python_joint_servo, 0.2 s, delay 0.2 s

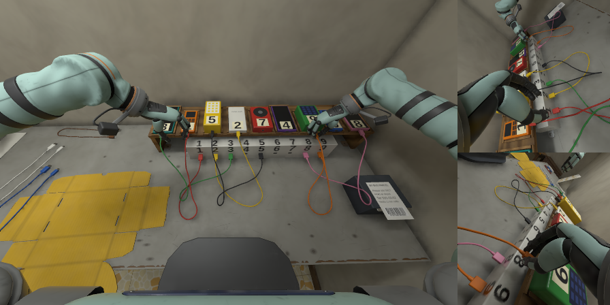R joints 58 72 -48 82 147 -92 -45, 496 -314 132, 0 0 -100, 0 100 0, 6, tips 13 29 104, 21 46 105, 5 48 105. L joints 69 75 -48 124 119 -72 16, 408 147 218, -1 0 -100, -37 93 1, 28, tips 13 -19 105, 20 -59 105, 5 -60 106. Torso joints 268. Base. Head 0 48. Camera 123 -1 536, 59 0 -81, 0 -100 0
right.servo_j([1.013, 1.258, -0.843, 1.434, 2.567, -1.613, -0.794])
right.gripper.move(0.006)
right.move_thumb(0.013, 0.029, 0.104)
right.move_index(0.021, 0.046, 0.105)
right.move_middle(0.005, 0.048, 0.105)
left.servo_j([1.196, 1.312, -0.837, 2.165, 2.079, -1.257, 0.272])
left.gripper.move(0.028)
left.move_thumb(0.013, -0.019, 0.105)
left.move_index(0.020, -0.059, 0.105)
left.move_middle(0.005, -0.060, 0.106)
torso.move(0.268)
base.move(0.000, 0.000, 0.000)
head.move(-0.001, 0.839)

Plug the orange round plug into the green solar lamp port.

right.servo_j([1.026, 1.242, -0.847, 1.406, 2.568, -1.627, -0.793])
right.gripper.move(0.000)
right.move_thumb(0.016, 0.047, 0.096)
right.move_index(0.018, 0.035, 0.101)
right.move_middle(0.005, 0.041, 0.102)
left.move_index(0.020, -0.060, 0.106)
left.move_middle(0.005, -0.060, 0.105)
